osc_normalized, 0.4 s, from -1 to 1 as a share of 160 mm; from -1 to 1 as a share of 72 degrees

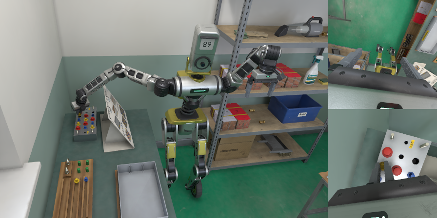R -173 -748 93, -38 -22 -90, -49 87 0, 12. L 437 160 546, 0 0 -100, 0 -100 0, 110. Base. Camera 1326 -537 1109, -80 21 -56, 21 97 7

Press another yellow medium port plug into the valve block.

[0.005, -0.006, -0.107, 0.000, 0.000, 0.000, 1.00, 0.000, 0.000, 0.000, 0.000, 0.000, 0.000, -1.00, 0.000, 0.000, 0.000]
